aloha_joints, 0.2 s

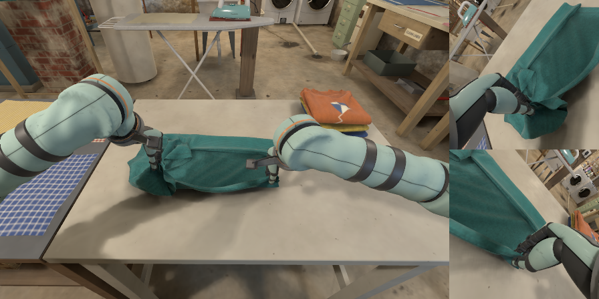R joints 78 51 -55 112 87 -113 112, 551 -116 41, -11 1 -99, 99 -7 -11, 1, tips 13 30 105, 20 42 105, 4 43 105. L joints 72 54 -37 112 101 -119 91, 545 158 97, -18 3 -98, -97 17 18, 0, tips 12 -34 106, 16 -45 106, 4 -42 105. Torso joints 140. Base. Head 0 28. Camera 226 0 451, 72 0 -70, 0 -100 0
[1.264, 0.950, -0.639, 1.960, 1.763, -2.075, 1.588, 0.00, 0.012, -0.034, 0.106, 0.016, -0.045, 0.106, 0.004, -0.042, 0.105, 1.356, 0.887, -0.954, 1.959, 1.513, -1.965, 1.950, 0.01, 0.013, 0.030, 0.105, 0.020, 0.042, 0.105, 0.004, 0.043, 0.105, 0.140, 0.000, 0.000, 0.000, 0.000, 0.497]

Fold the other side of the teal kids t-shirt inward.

[1.336, 0.895, -0.677, 1.811, 1.788, -2.125, 1.639, 0.01, 0.015, -0.058, 0.097, 0.016, -0.030, 0.101, 0.004, -0.037, 0.102, 1.364, 0.874, -0.941, 1.895, 1.540, -1.945, 1.895, 0.00, 0.015, 0.051, 0.097, 0.017, 0.032, 0.101, 0.004, 0.037, 0.103, 0.141, 0.000, 0.000, 0.000, 0.000, 0.497]
